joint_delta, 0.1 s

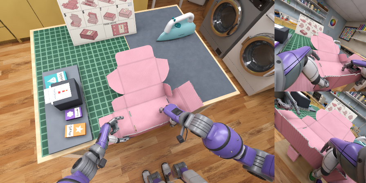R joints 13 13 -41 119 -7 -78 28, 348 -5 16, 2 0 -100, 96 27 2, 47, tips 15 4 124, 15 88 125, 6 44 72, -10 40 63. L joints 20 72 -56 100 19 23 97, 357 211 56, 5 -87 -50, -99 0 -10, 54, tips 15 0 124, 15 -93 125, 6 -44 74, -10 -41 66. Torso joints 524. Base. Camera 222 236 719, 40 -19 -90, -32 -95 6

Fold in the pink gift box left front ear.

R503498501489507496498497t500502501i501498500m500500499r500500499 L598481431465421507588499t500499500i500500500m500500500r500500500 B500500500
